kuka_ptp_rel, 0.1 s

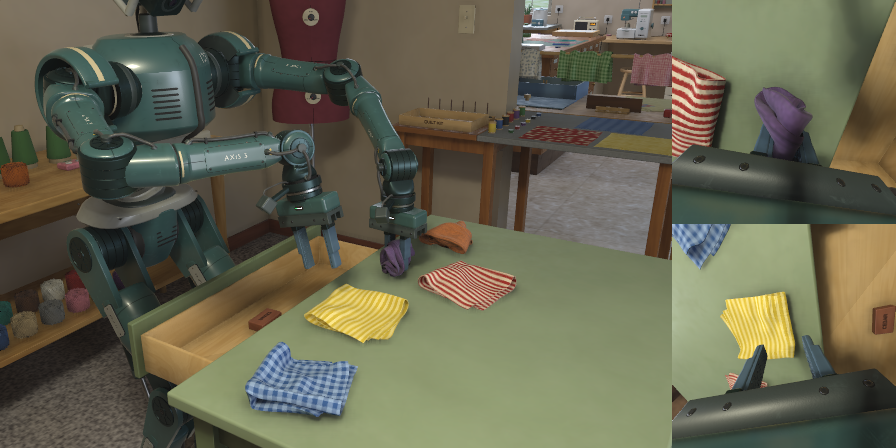R joints 76 30 -82 90 66 -82 -29, 542 -114 892, 25 2 -97, -97 1 -25, 50. L joints 89 9 -122 53 -70 64 -57, 583 99 815, 1 0 -100, -99 11 -1, 20. Torso joints 388. Base. Camera 1148 -985 1362, -51 78 -35, 84 55 -2

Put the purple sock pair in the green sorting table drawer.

L: PTP_REL {A1 0.63, A2 0.34, A3 0.05, A4 0.84, A5 0.02, A6 0.23, A7 0.39}
L: GRIP(17.7)
